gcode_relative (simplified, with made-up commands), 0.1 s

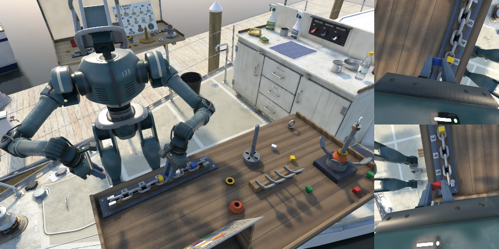R 472 -129 174, -9 45 -89, 98 19 0, 23. L 529 122 119, 10 -39 -91, -97 -26 0, 23. Base. Camera 1156 14 913, -73 23 -64, 33 95 -3

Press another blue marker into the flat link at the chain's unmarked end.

T1 G91 G1 X0.0 Y0.0 Z0.0 A0.0 B0.0 C0.0 S0.0
T2 G91 G1 X0.0 Y0.0 Z0.0 A0.0 B0.0 C0.0 S0.0
M100 (base) 1.1 -7.3 -1.0
